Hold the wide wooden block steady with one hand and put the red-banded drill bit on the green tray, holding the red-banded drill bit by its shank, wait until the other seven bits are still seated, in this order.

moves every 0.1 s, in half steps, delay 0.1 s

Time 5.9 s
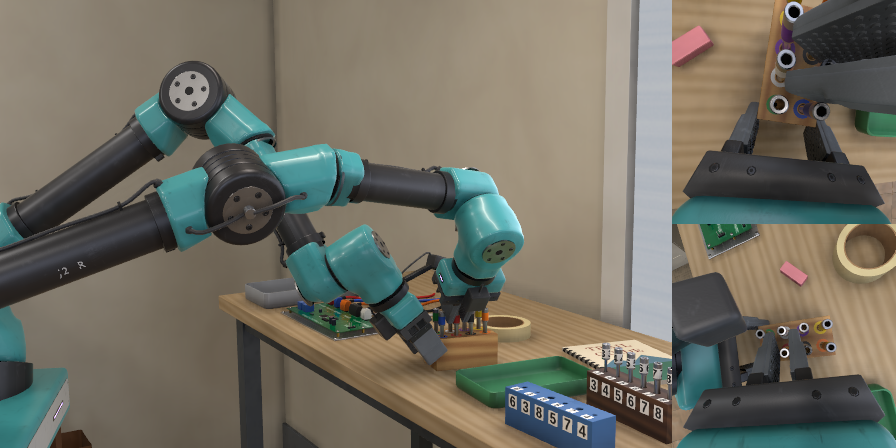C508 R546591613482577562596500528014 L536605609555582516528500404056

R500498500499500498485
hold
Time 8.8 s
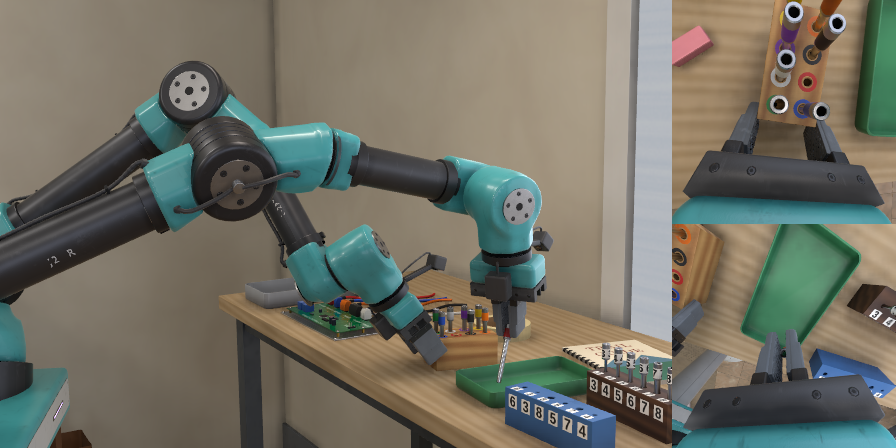C508 R562590574509598515584500446009 L536605609555582516528500404056

R513540516
R516536523500500500500
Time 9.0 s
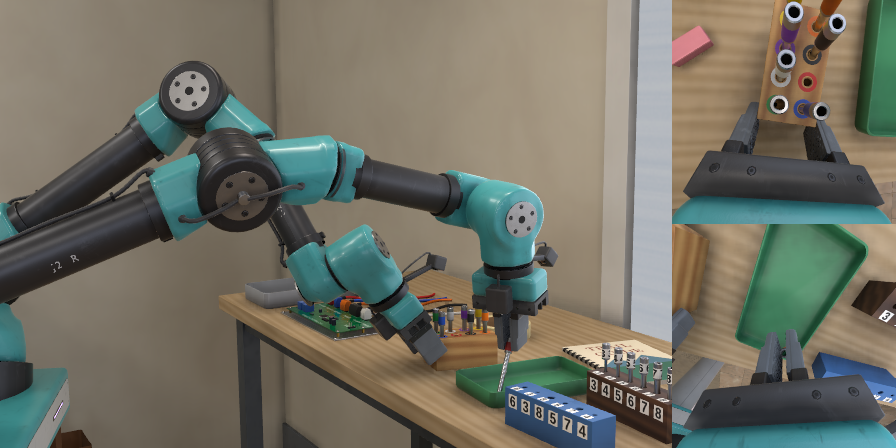C508 R563595575509599513584500445009 L536605609555582516528500404056

R516532526
R516540526
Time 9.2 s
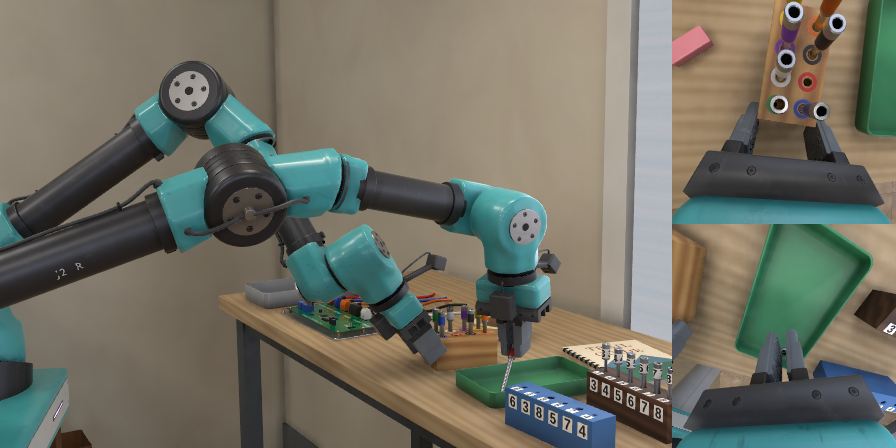C508 R565597578509599513584500445009 L536605609555582516528500404056

R513540520
R511534514
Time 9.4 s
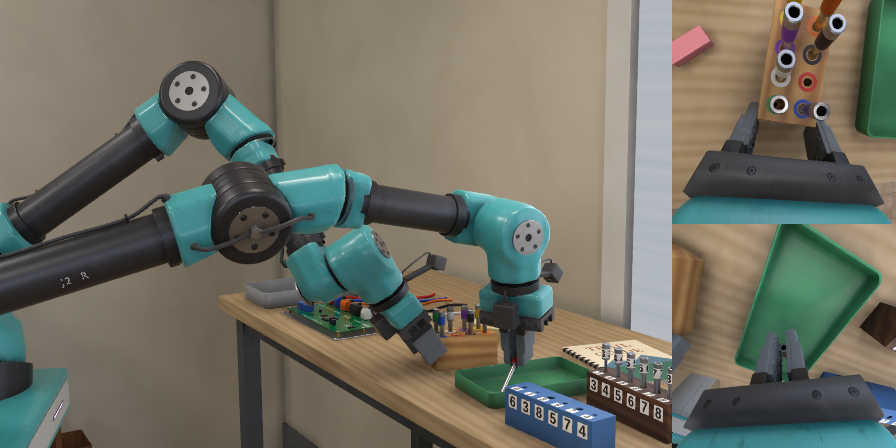C508 R566602580509599513583500445009 L536605609555582516528500404056

R510534512
R508534509
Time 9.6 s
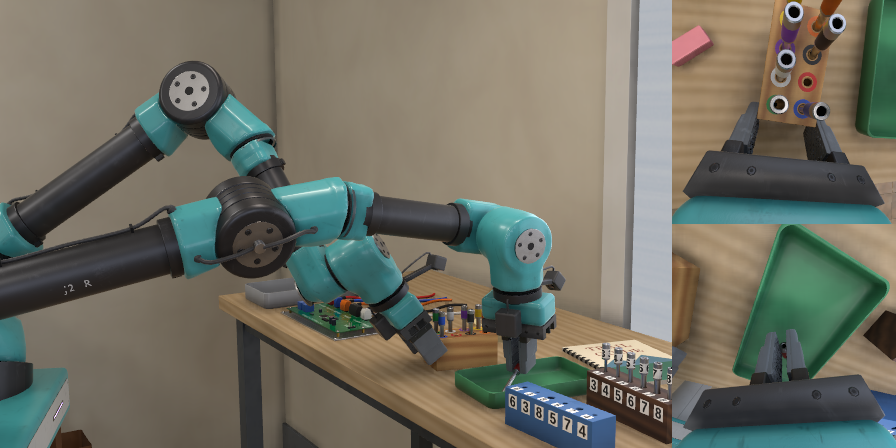C508 R567605582508599513583500445010 L536605609555582516528500404056

R505528506502500499512
R503516503
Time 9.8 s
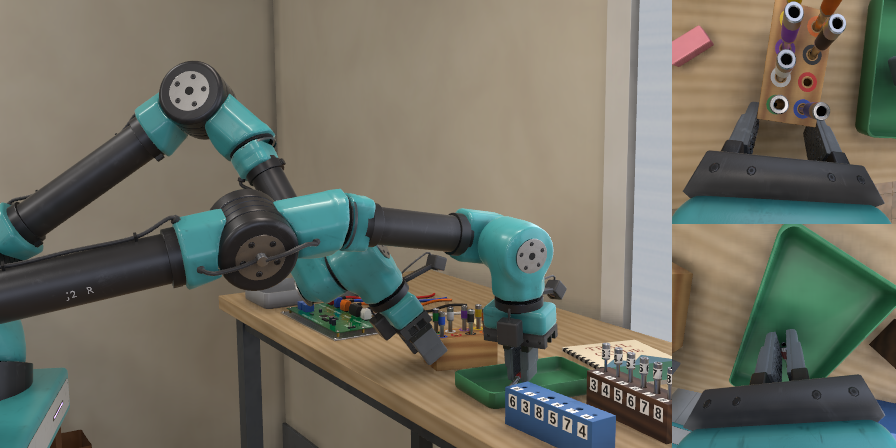C508 R568608582509599513583500445016 L536605609555582516528500404056

hold
hold
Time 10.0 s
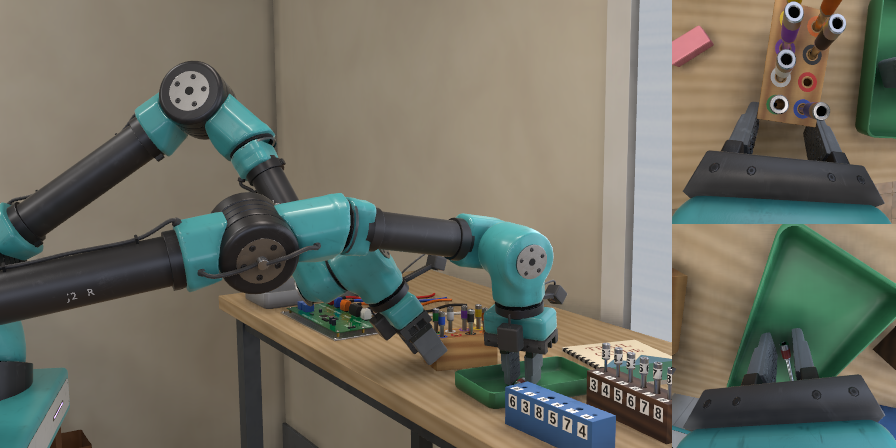C508 R568609582509599513583500445022 L536605609555582516528500404056

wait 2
R500494500
R500486500 L500500500500500500524
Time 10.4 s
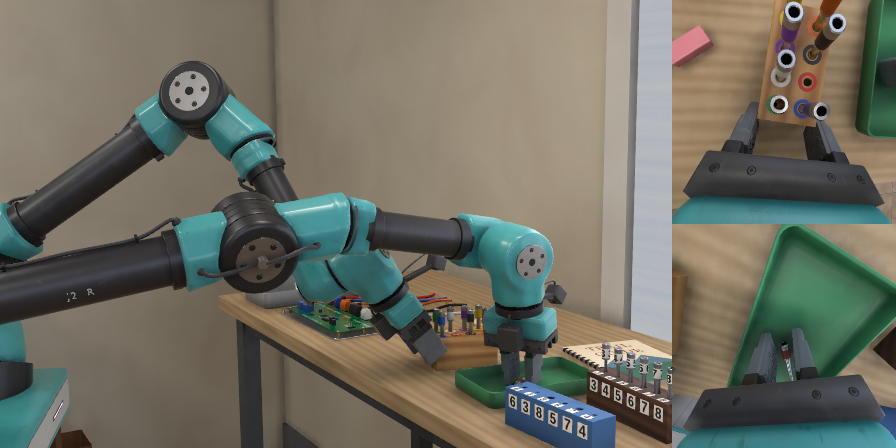C508 R568609582509599513583500445022 L536605609555582516528500404056

R500472500
R498460501500500500540 L500498500
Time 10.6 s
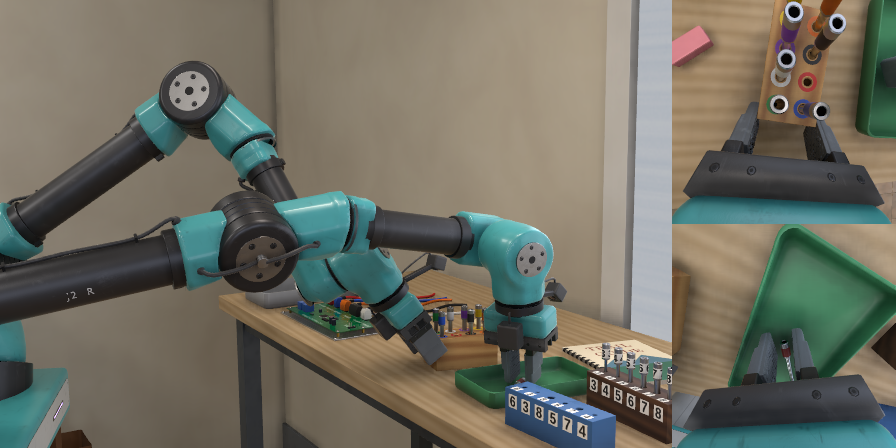C508 R568607582509599513583500445022 L536605609555582516528500404062

R496448501500500500540 L494490499
R494438499500500500540 L487480497
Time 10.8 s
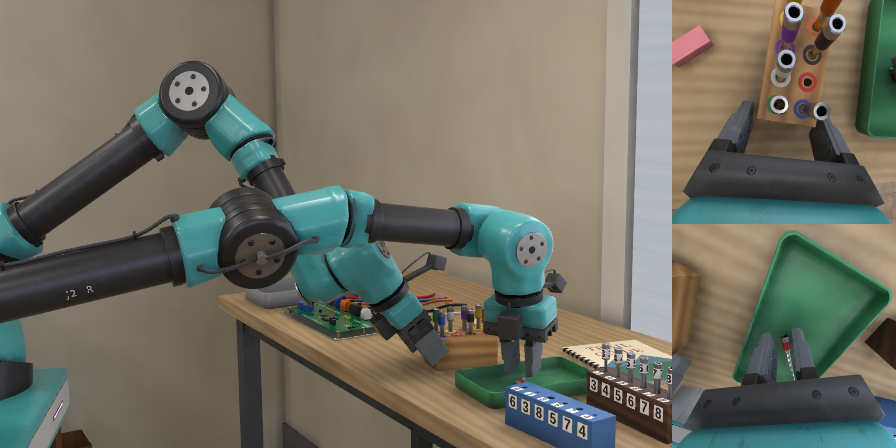C508 R567602583509599513583500445027 L536605609555582516528500404079

R492434499500500500540 L479460493
R487434500500500500540 L471440490500500500514
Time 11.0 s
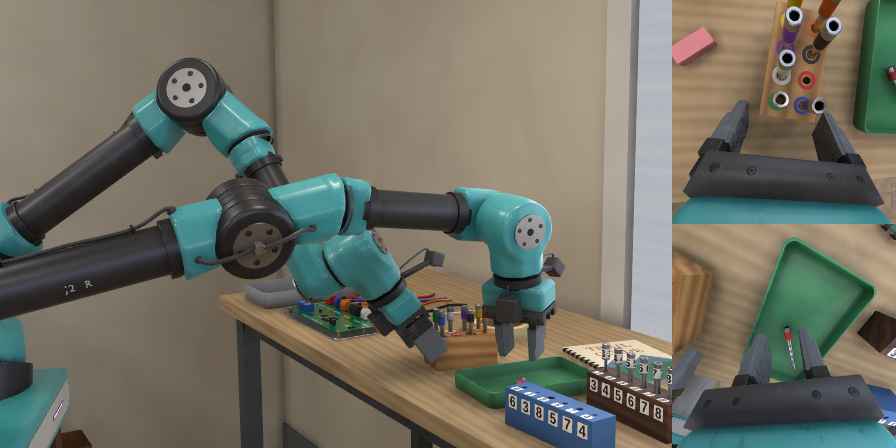C508 R567595583509599513583500445045 L534602609555582516528500404080

R484432500500500500540 L467422491
R484438500500500500535 L468420492
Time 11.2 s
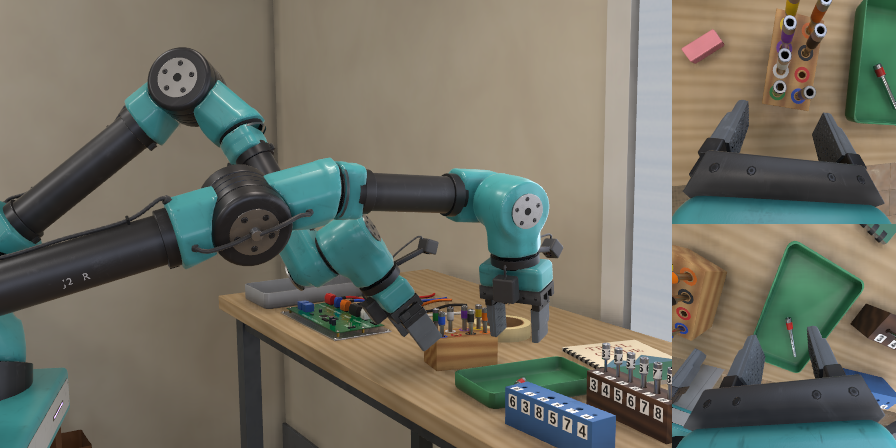C508 R565587583509599513583500445063 L531594608556582516528500404085

R484446500 L472420491
R486458498 L479428493
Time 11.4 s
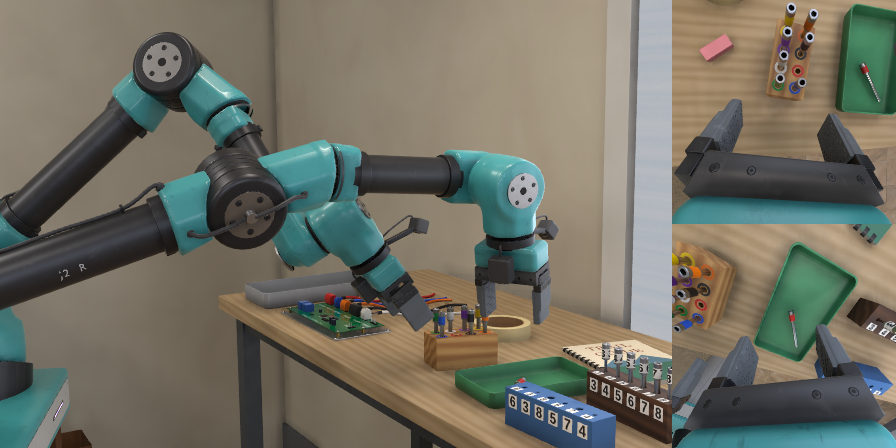C508 R564581583509599513583500445081 L527585607556582516528500404094

R489472499 L486448496
R494484499 L493470498
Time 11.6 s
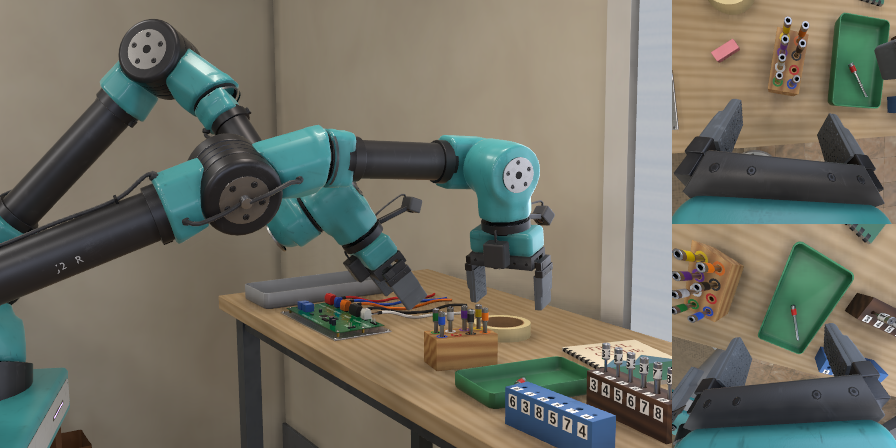C508 R562577582509599513583500445093 L525577606556582516528500404094

R498494501 L497486500
L500496500
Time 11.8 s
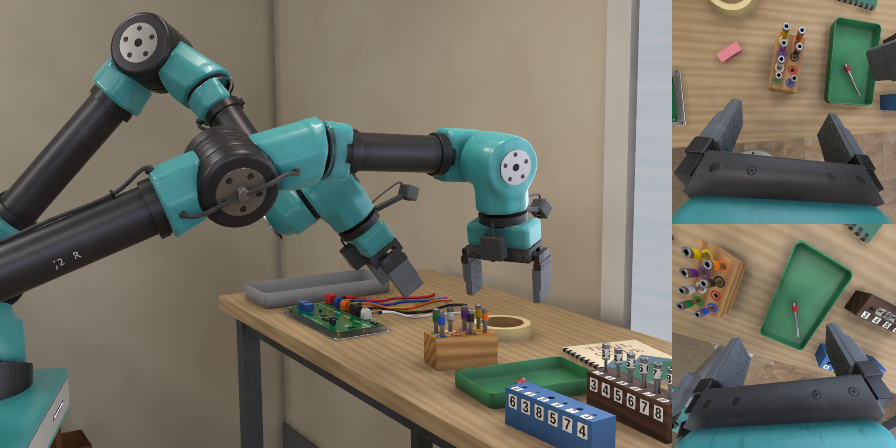C508 R562575582509599513583500445093 L524575606555582516528500404094

hold
hold
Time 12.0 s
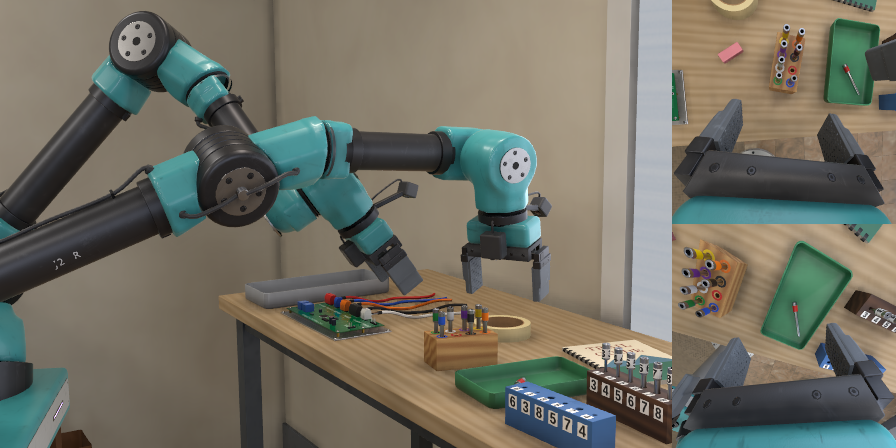C508 R562575582509599513583500445093 L524575606555582516528500404094

hold
hold
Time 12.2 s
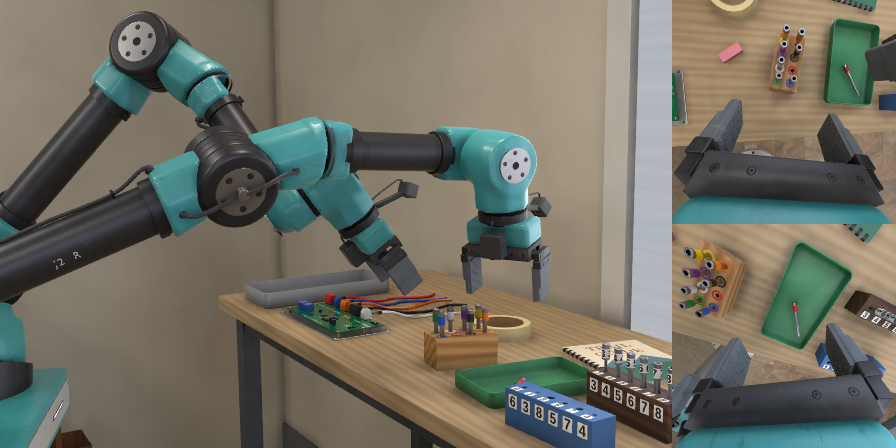C508 R562575582509599513583500445093 L524575606555582516528500404094

hold
hold
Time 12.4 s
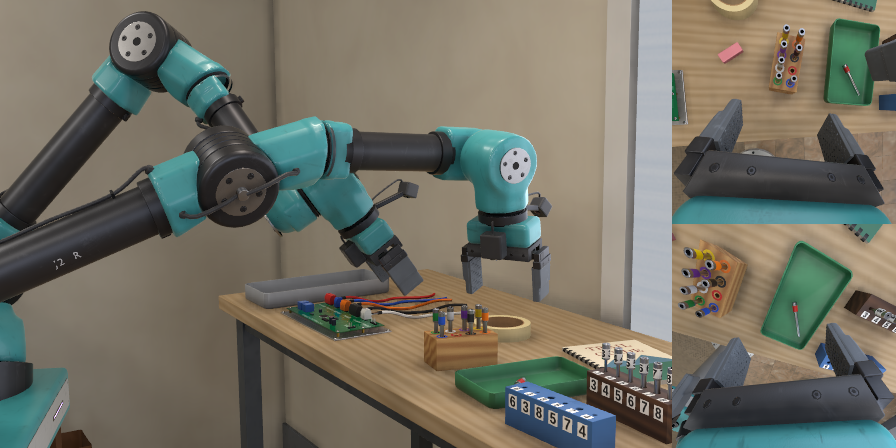C508 R562575582509599513583500445093 L524575606555582516528500404094

hold
hold
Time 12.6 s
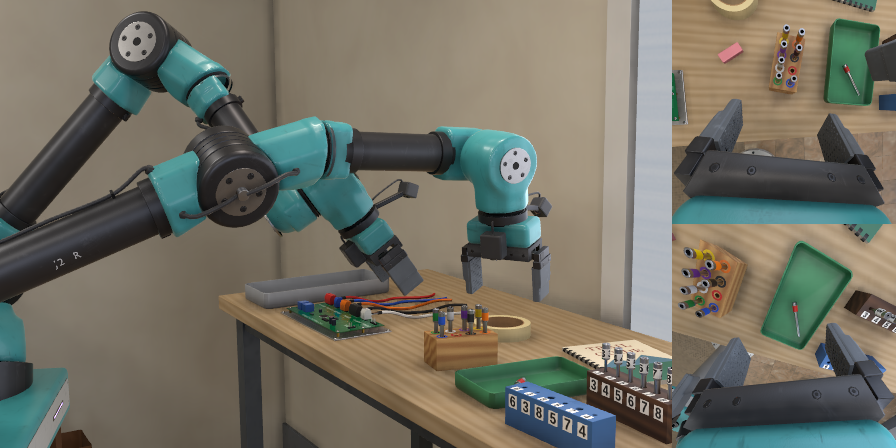C508 R562575582509599513583500445093 L525575606555582516528500404094

hold
hold
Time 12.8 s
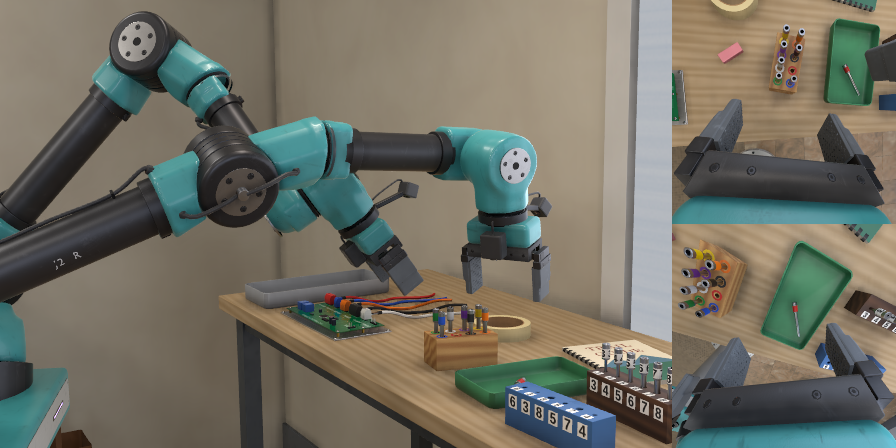C508 R562575582509599513583500445093 L525575606555582516528500404094

hold
hold
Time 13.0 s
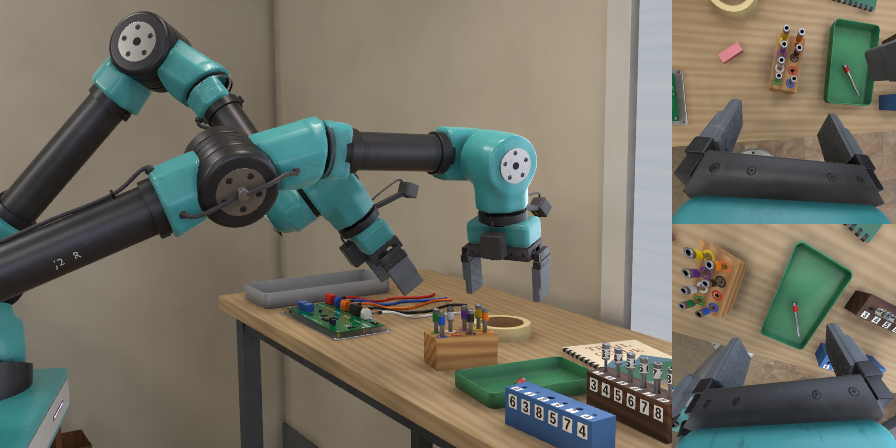C508 R562575582509599513583500445093 L525575606555582516528500404094

hold
hold
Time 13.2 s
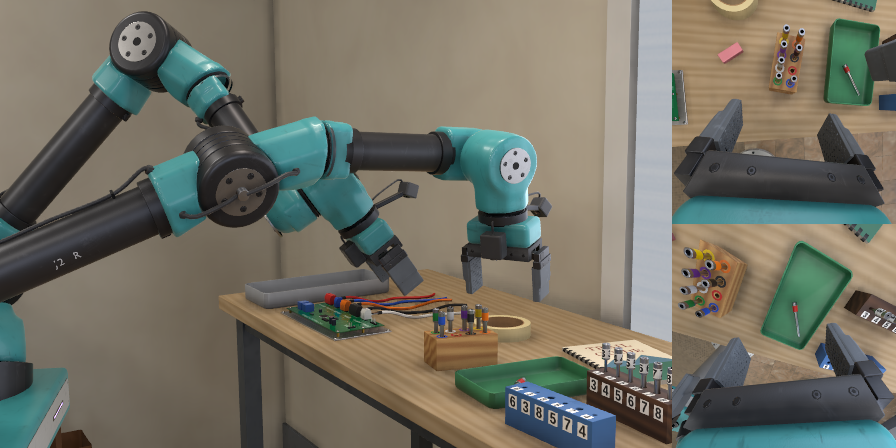C508 R562575582509599513583500445093 L525575606555582516528500404094

hold
hold
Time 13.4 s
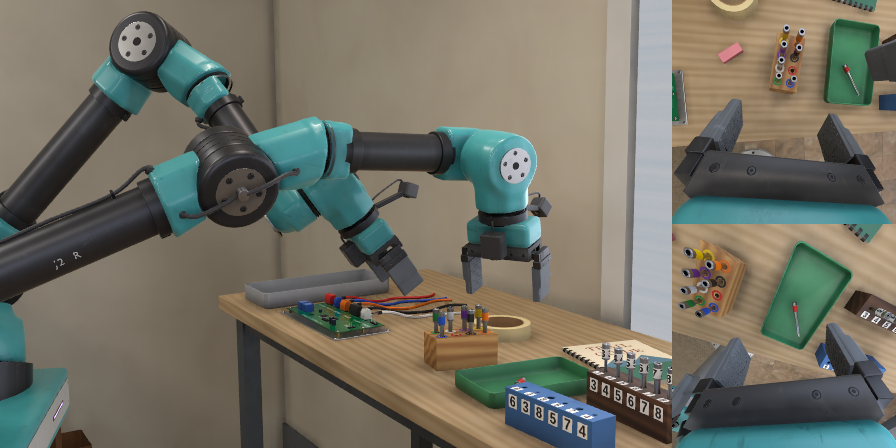C508 R562575582509599513583500445093 L525575606555582516528500404094

done
